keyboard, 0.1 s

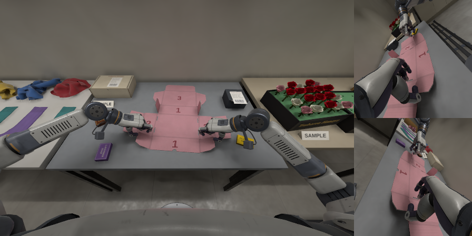R 150 503 301, -17 98 5, -93 -17 33, 25, tips 17 20 105, 16 76 108, 6 44 74, -10 40 66, -21 39 60. L -167 503 323, 17 99 3, -97 17 -18, 25, tips 17 -20 105, 16 -76 107, 6 -44 74, -10 -40 66, -22 -39 59. Base. Head 0 50. Camera 563, 0 76 65, 100 0 0

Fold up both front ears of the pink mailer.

R> d5 f11 z2 L> a5 f11 z2
